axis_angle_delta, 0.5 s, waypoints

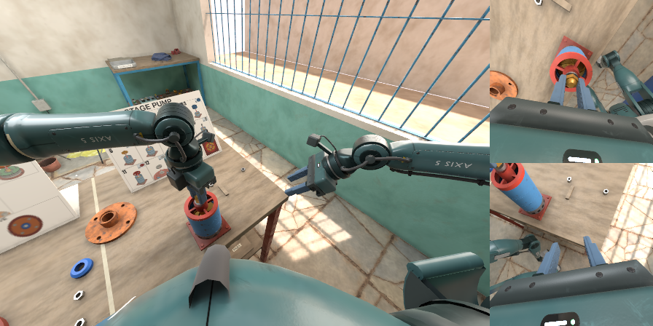R 396 -194 150, 29 56 -77, 89 -45 1, 46. L 378 71 174, 0 0 -100, -71 -70 0, 21. Base. Camera 111 -12 529, 72 -11 -68, -15 -99 0

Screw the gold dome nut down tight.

right position: 0.0 0.0 0.0; rotation: 0.14 -0.26 -0.95 0.8
left position: 0.1 0.0 0.0; rotation: 0.00 0.01 -1.00 61.4; gripper: 1.2
